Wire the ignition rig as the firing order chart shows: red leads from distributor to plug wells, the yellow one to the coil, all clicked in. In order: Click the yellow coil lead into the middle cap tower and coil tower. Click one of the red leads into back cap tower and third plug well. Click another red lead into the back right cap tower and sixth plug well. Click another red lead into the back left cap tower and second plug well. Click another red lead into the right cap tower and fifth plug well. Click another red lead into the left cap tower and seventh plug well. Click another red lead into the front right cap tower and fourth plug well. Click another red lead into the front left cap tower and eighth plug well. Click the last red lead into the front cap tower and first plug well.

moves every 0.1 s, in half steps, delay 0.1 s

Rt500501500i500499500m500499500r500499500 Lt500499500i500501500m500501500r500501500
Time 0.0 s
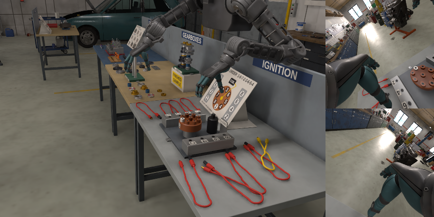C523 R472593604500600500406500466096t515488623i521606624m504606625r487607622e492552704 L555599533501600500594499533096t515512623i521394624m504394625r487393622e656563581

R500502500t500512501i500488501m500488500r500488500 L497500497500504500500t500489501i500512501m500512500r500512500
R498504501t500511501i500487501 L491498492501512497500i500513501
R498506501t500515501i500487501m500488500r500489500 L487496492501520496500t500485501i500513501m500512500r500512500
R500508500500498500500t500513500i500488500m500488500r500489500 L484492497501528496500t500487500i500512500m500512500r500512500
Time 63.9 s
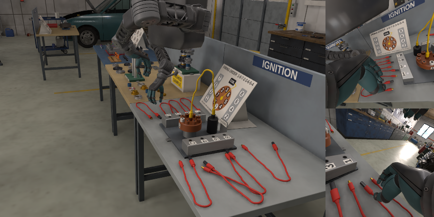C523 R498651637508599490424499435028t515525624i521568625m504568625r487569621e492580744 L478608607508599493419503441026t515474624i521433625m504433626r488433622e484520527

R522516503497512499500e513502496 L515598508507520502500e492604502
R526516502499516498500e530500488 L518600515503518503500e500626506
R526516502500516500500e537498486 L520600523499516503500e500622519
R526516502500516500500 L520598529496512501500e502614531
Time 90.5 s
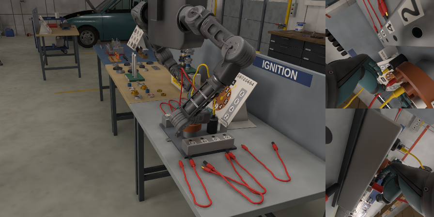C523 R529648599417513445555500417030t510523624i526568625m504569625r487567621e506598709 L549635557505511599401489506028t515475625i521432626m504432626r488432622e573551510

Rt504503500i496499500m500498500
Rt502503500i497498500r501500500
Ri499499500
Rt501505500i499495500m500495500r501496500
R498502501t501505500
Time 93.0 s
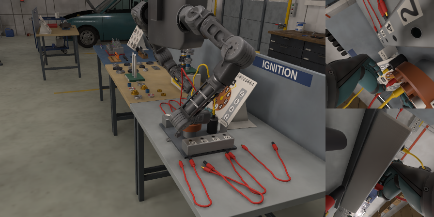C523 R528651599417511445555498416009t508535623i521559625m503559625r487555623e505599707 L549635557505511599401489506028t515475625i521432626m504432626r488432622e573551510

hold
R501520504
hold
R501524504
R501526504
R501526504
hold
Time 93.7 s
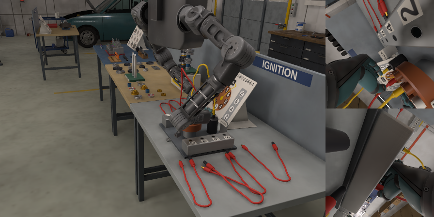C523 R528651599417511445555498416009t506535623i521558625m503559625r487555623e505600707 L549635557505511599401489506028t515475625i521432626m504432626r488432622e573551510

hold
R499520504
R497516505
R496516508e490504503
R496518512
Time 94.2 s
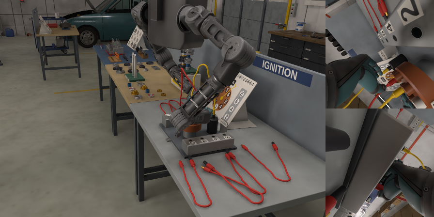C523 R528651599417511445555498417008t506536623i521559625m503559625r487556623e504600707 L550635557505511599401489506028t515475625i521432626m504432626r488432622e573551510

R499518515
R503518516
R507516515
R510514511
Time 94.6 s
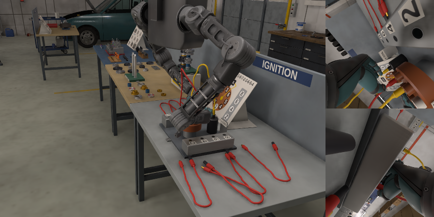C523 R528652599417511445555499417009t508537623i522560626m503560626r487555623e504600707 L549635557505511599401489506028t515475625i521432626m504432626r488432622e573551510

R513514508
R514514504
R513514500
R510512499
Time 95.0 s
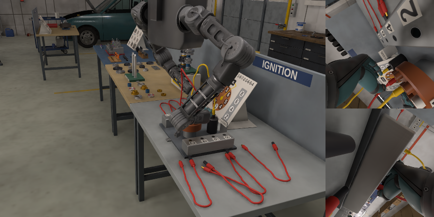C523 R528652599417511446555499416009t507536623i522559625m503559625r487555623e505600706 L549635557505511599401489506028t515475625i521432626m504432626r488432622e573551510

R506512498
R502514499
R501514502
R500514506
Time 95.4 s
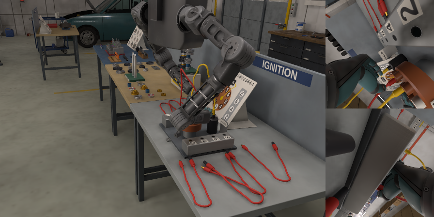C523 R528652599417511445555499417008t507535623i522559625m503559625r487555622e505600706 L549635558505511599401489506028t515475625i521432626m504432626r488432622e573551510

R502514508
R504514507
hold
hold
R503506503t509527490i498484494m501491497
